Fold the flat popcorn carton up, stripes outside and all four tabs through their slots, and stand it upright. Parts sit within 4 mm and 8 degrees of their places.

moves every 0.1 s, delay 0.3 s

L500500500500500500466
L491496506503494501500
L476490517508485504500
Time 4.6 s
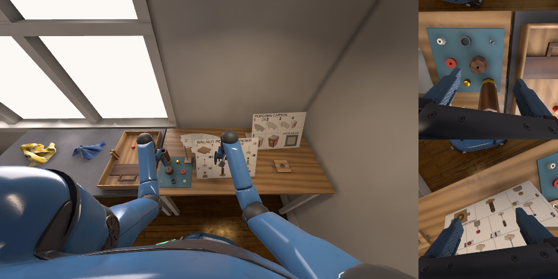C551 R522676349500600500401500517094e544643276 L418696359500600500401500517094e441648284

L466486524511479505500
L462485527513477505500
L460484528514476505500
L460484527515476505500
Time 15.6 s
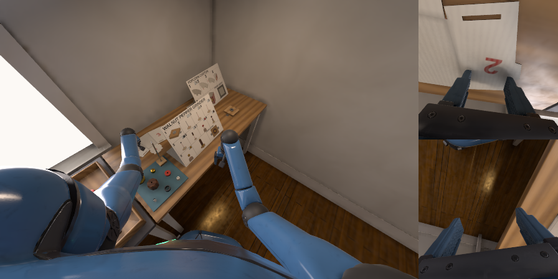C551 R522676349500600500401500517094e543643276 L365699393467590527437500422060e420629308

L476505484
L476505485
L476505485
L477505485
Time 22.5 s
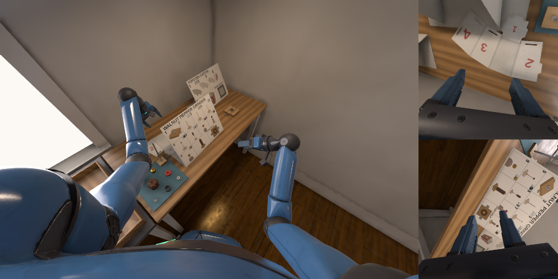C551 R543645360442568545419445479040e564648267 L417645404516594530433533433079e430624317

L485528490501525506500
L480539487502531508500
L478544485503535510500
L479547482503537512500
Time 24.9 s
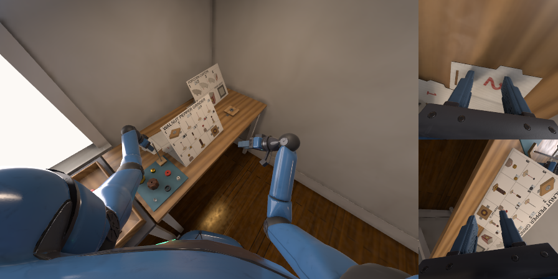C551 R543645360442568545419445479040e563648267 L393700393512597521412500547050e422628310

L474503484500499500500
L476503481500498500500
L477503480
L477503480
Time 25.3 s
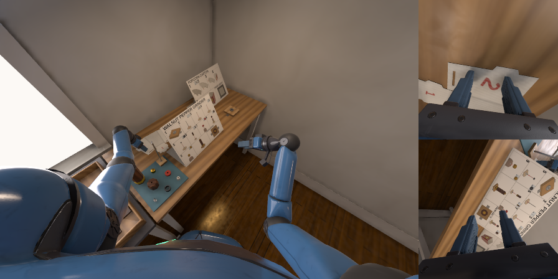C551 R543645360442568545419445479040e563648267 L381700390511597522411500546050e415622312

L477503481499499500500
L477503480499498500500
L477503480
L477502481500499500500
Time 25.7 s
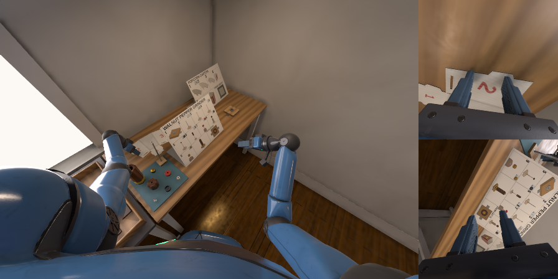C551 R543645360442568545419445479040e563648267 L371700382511597522410500544050e411625307

L476501480
L477501479500499500500
L480500483499497500500
L496491491497490500500
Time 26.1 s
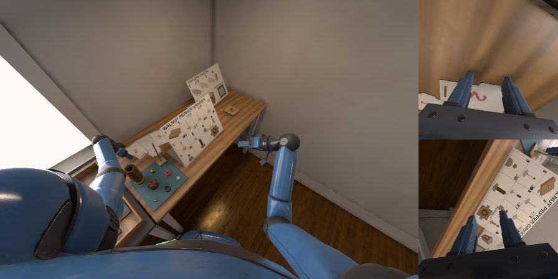C551 R543645360442568545419445479040e563648267 L361700374510597522409500542050e407626302

L513482500495482500540
L527482506494474499540
L535485508493468499540
L537488508492465499540
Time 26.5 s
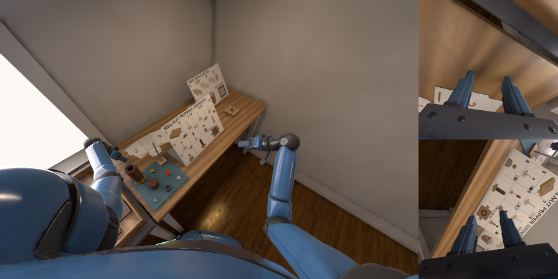C551 R543645360442568545419445479040e564648267 L358698368509597521405502532050e406627299

L536491508492464499540
L536493507492464498527
L536492507493465498500
L534493506494468499500
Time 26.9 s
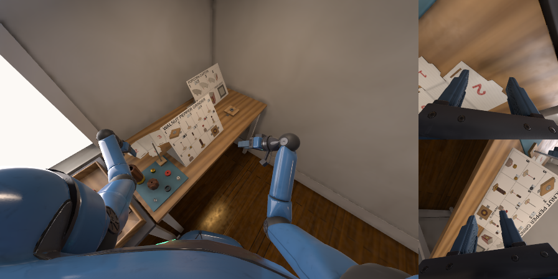C551 R543645360442568545419445479040e563648267 L372691371501599512402504482074e416634298

L530495505494473499500
L517497503496484499500
L505498501
hold
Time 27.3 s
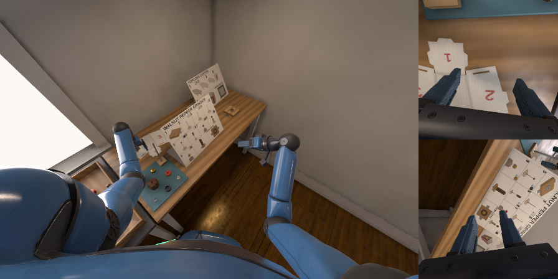C551 R543645360442568545419445479040e564648267 L387689374499600502423501436094e424635302

hold
hold
hold
L495506510501497501460
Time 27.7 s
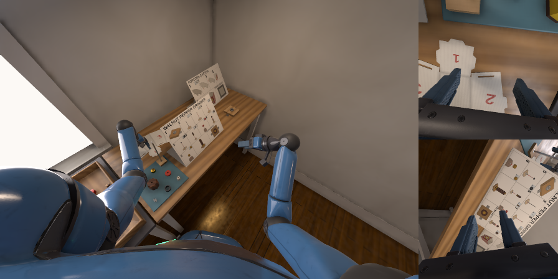C551 R543645360442568545419445479040e564648267 L390688375500600500429500429094e425634303

L490514520502494502460
L489518522502494502460
L491518519501495502500
L495516511501497501500
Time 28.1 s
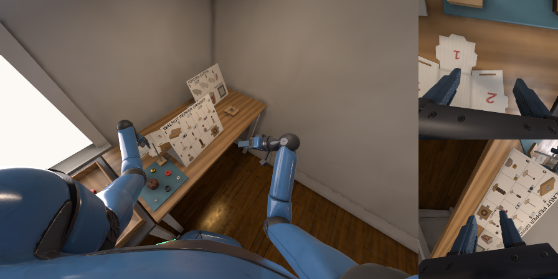C551 R543645360442568545419445479040e563648267 L388690378499600501432500427094e424633305

L498513503501499500460
L499510500501500500473
L500506500
L500505500
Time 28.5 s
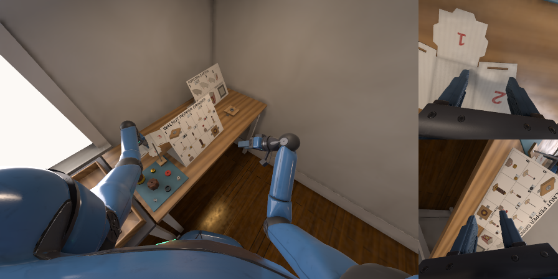C551 R543645360442568545419445479040e564648267 L386698384498600501436500423060e421624312

L499505499
L494504496
L489505492
L486505489
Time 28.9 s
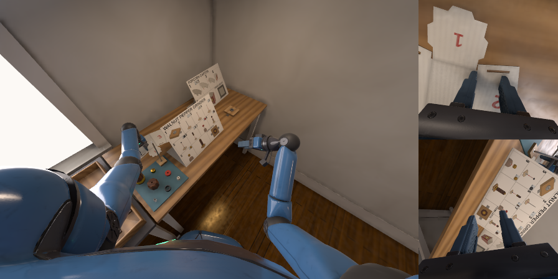C551 R543645360442568545419445479040e564648267 L385700385497600502436500423040e421624313

L484505488
L484505488
L485505488
L485505488
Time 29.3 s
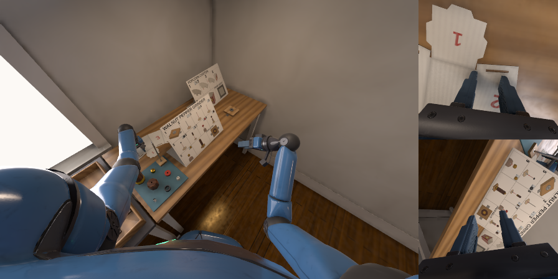C551 R542645360442568545419445479040e563648267 L381700382497600502436500423039e419624312

L484505488
L485505488
L485505488
L485505488
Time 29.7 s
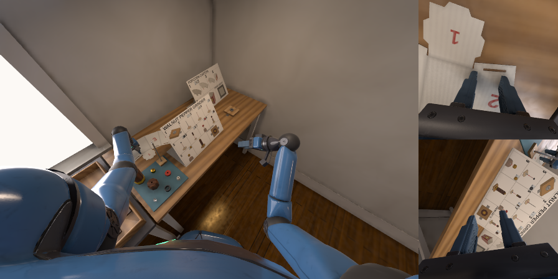C551 R543645360442568545419445479040e563648267 L374700377497600502436500423039e416625309

L486505489
L491505493
hold
hold
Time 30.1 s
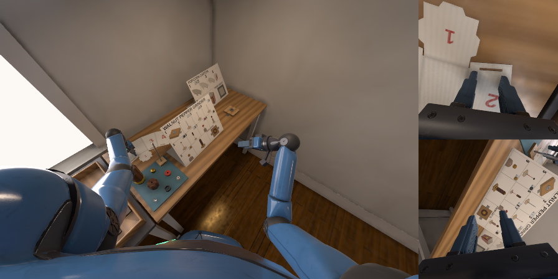C551 R543645360442568545419445479040e563648267 L368700373497600502436500423039e414626307

hold
L503489499
L510475500500501500540
L526475505499504500540
L542483507498507499540
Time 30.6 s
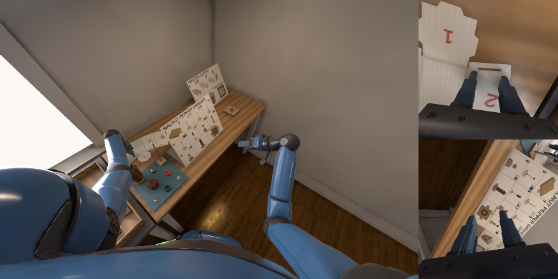C551 R542645360442568545419445479040e563648267 L367700372497600502436500423039e413626306

L547489508499507498540
L541493507499506498537
L523497504
hold
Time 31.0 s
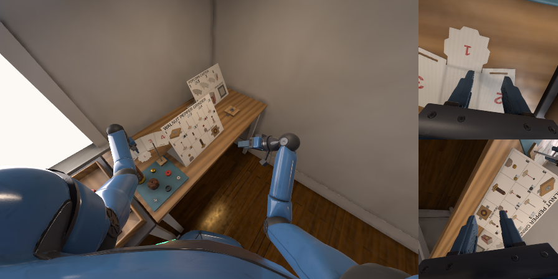C551 R543645360442568545419445479040e564648267 L378691373498600501432500427057e420632304

L500500500
hold
L500501500
L500512501
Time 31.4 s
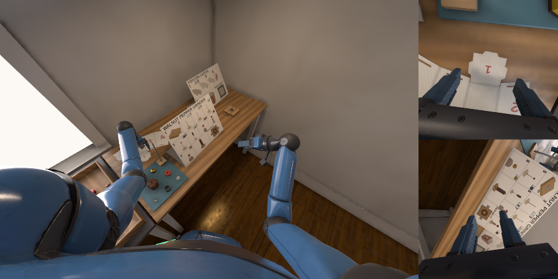C551 R543645360442568545419445479040e563648267 L389690375500600500428500430094e425634303

L501522501
L501522501
L500517500
L499510500
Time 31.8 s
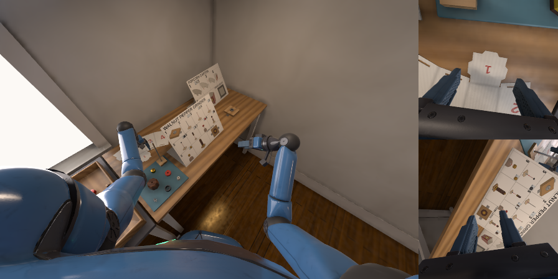C551 R543645360442568545419445479040e564648267 L389692376500600500428500430094e424633304

L500506500
L500505500
L500505500
L500504500500501500487
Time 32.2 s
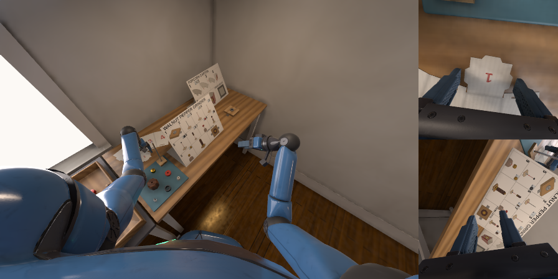C551 R543645360442568545419445479040e564648267 L389700376500600500428500430094e425633304

hold
hold
L500504500500500500500
hold
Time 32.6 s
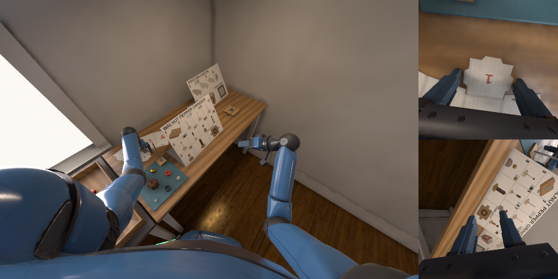C551 R543645360442568545419445479040e563648268 L389701376500600500428500431094e424633305

hold
L499504499501500501500
L500504499504500504496
L500503499508500508500
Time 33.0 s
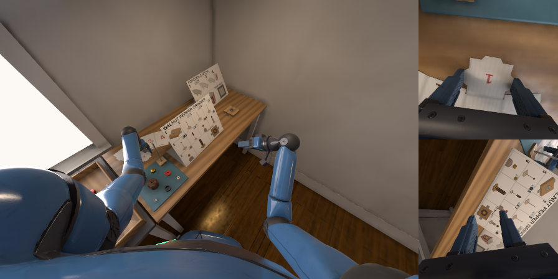C551 R543645360442568545419445479040e563648268 L389701376500600500428500431083e424633305

L500503499508500507500
L500504499504500504500
L500506499497500498500
L500506500491500492500
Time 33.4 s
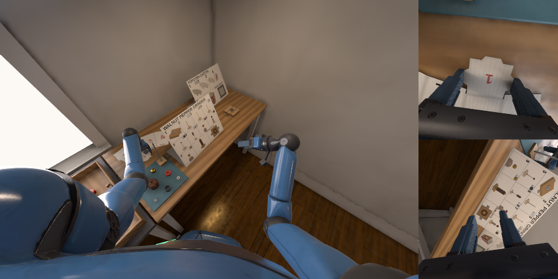C551 R543645360442568545419445479040e563648267 L389701376494600506428500431083e427637301

L499506500488500489500
L499504500488500489500
L499503499490500491500
L500504499493500494500
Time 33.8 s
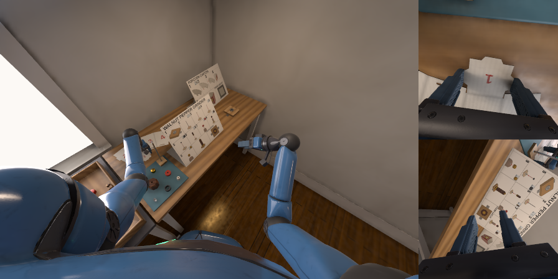C551 R543645360442568545419445479040e563648268 L389701377496600504428500431083e425635303

L500504499497500497490
hold
L500504499499500499500
hold
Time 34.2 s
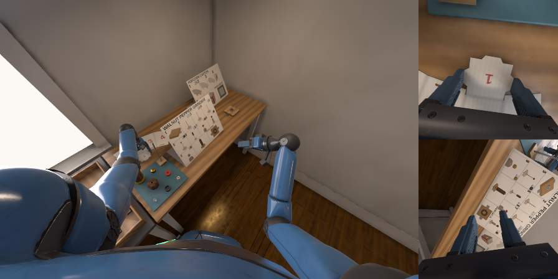C551 R543645360442568545419445479040e563648268 L389700377510599490428500431083e418622314

hold
hold
R504490503505498504500 L501499500
R509479505510497508500 L501493502500500500500
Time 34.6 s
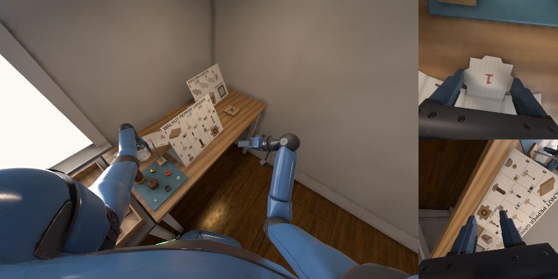C551 R543645360442568545419445479040e563648268 L389700377510599489428500431083e418621315

R512474506512496510500 L502484504502500500500
R513473505512496510500 L504478504
R514472504513496511500 L506474506503501500500
R514472504513496511500 L508470510504501500500
